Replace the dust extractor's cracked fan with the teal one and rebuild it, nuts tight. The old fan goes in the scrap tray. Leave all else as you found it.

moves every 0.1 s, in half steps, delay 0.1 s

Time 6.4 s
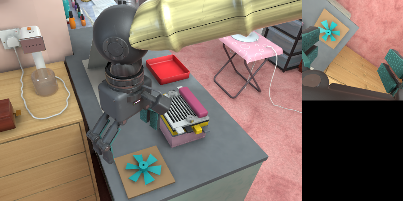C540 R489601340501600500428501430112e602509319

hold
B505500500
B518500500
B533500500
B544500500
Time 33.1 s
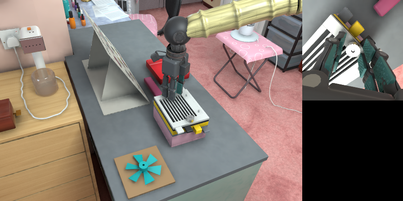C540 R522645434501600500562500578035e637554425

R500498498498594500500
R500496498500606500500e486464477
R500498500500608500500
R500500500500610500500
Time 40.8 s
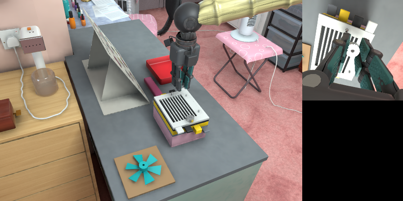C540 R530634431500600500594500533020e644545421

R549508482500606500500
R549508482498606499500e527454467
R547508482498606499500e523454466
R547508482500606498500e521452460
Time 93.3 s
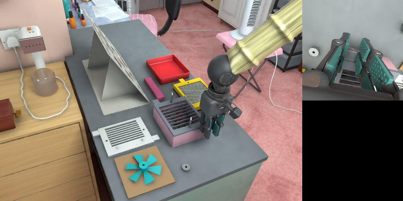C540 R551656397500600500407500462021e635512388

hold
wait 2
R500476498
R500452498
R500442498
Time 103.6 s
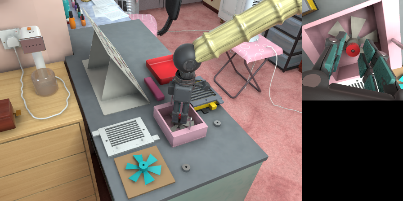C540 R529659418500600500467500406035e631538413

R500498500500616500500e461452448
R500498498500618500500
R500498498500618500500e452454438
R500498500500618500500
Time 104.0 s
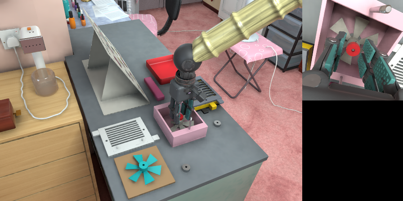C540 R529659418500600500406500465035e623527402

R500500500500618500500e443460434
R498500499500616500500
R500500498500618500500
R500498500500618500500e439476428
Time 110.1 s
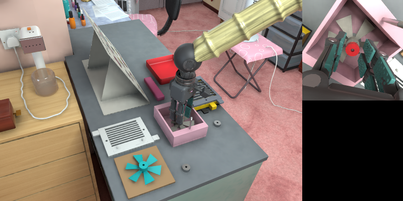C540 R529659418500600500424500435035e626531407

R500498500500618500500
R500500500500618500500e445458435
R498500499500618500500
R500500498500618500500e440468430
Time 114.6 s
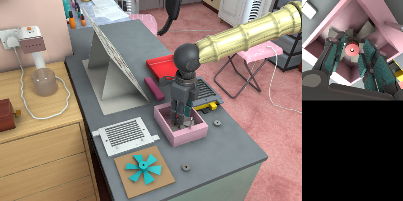C540 R529659418500600500560500580035e643566431

R500500498498528500500
R500500498498570500500e496484493
R500498498500596500500
R500498498502602500500e493472487
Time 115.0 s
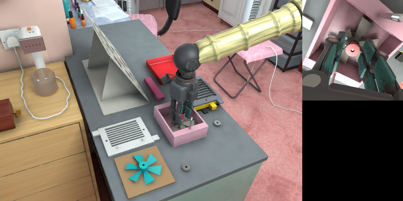C540 R529659418500600499583500556035e643565431

R500498500500604500500
R500498500500606500500e490470486
R500498500500608500500
R500500498500608498500
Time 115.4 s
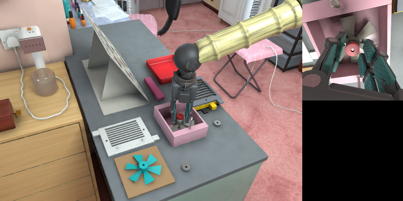C540 R529659418500600500598500480035e641558428

R500500500500606498500e485464479
R498498500500606500500
R500498500500608500500e486462475
R500498498500610500500
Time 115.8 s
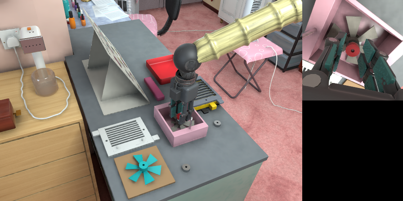C540 R529659418500600500554500416035e638550423

R500498498500610500500e478458470
R500498498500612500500
R500500500500614500500e470454462
R498500499500614500500
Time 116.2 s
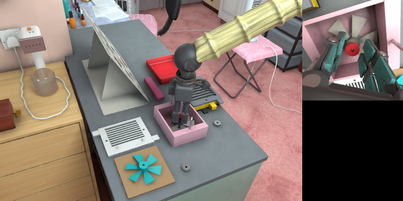C540 R529659418500600500473500404035e633540416

R498498499500614500500e462452452
R500498498500616500500
R500498500498618500500e455452443
R500498500498618500500
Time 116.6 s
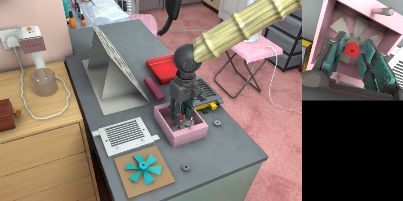C540 R529659418500600500409500458035e625530405

R500498500500618498500e447456435
R500500498500618498500
R498500499500618500500e442464430
R500500498500618500500
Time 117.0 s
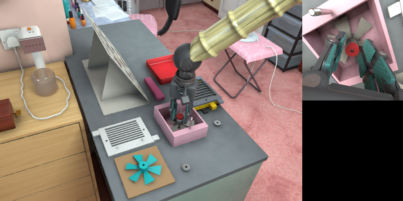C540 R529659418500600499411500545035e614520391

R500498500500618500500e439474428
R500498500500602500500
R500500500500558500500
R500500500500518500465
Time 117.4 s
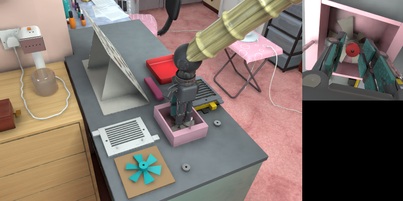C540 R529659418500600500470500595035e602515376

hold
hold
hold
hold
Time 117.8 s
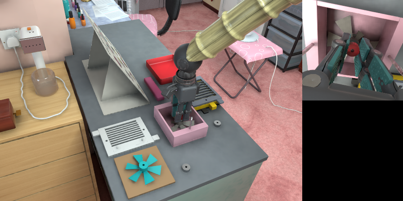C540 R529659418500600500473500596020e600514374

hold
R500500498500450500500e528508532
R500500498502400500500e555518565
R500500498500380500500
R500500498498380500500
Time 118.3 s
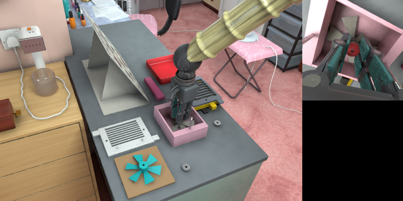C540 R529659418501600500441500580020e606516380

R498500499498380500500e566538579
R498500499498382500500
R498500499498380500500e561550576
R498500499500380500500
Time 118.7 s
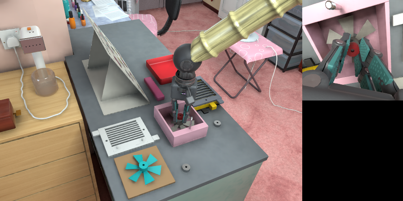C540 R529659418501600500400501504020e618523396

R498500499498380500500e553556567
R498500499498380500500
R498500499499382502500e545556557
R498500499499386502500
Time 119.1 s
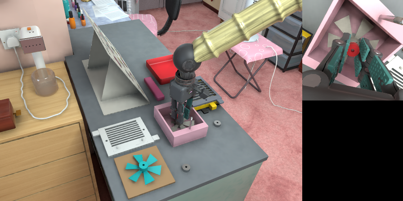C540 R529659418501600500434501425020e628534409

R498500499500386502500e534556547
R498500499500386502500
R498500499498388500500
R500500498498390500500e524548533
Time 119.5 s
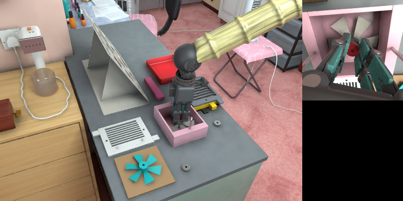C540 R529659418501600500514500401020e635544419

R500500498498390500500
R500502500498392500500e521544528
R500502500500392502500
R500500498500392502500e515538521
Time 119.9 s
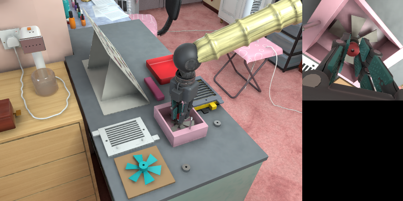C540 R529659418501600500582499443020e639554425

R500500498500392500500
R500502500500396500500e511536518
R500500498500398500500
R500500498500398502500e510532514
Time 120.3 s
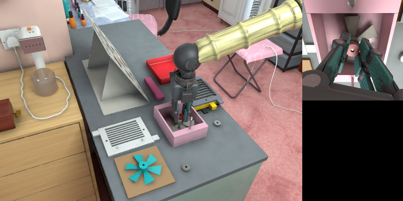C540 R529659418500600500598500519020e642561429

R500502500500396500500
R500494500500424500500
R500482498500466500500e507504502
R500480498500492500500
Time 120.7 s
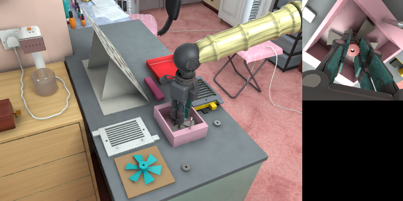C540 R529658418500600500563500578020e644566431

hold
R500500500
hold
hold
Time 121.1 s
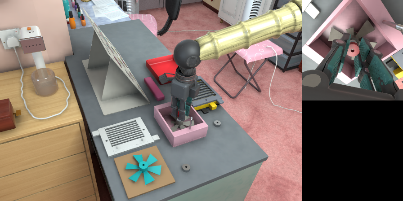C540 R529656418500600500560500580020e644566431

R500490500
R500476500
R507454496500506500500
R520432491500514500500e530472489
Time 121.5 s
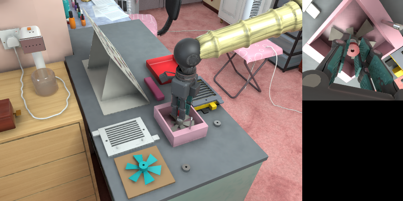C540 R529654418500600500560500580020e645565431

R543436483500530500500e551472488
R569456477500548500500e569474486
R584494472500560498500e578486489
R590532470500566498500e577502494
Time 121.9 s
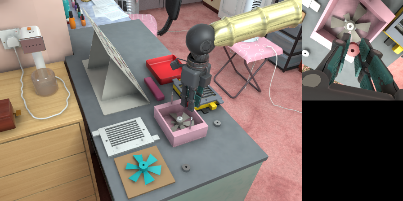C540 R538642415499600500576500565020e656559428

R590558470500566498500e573512497
R591564470498566499500e575518496
R588562471498564499500e571520497
R580562473500558498500e564526499
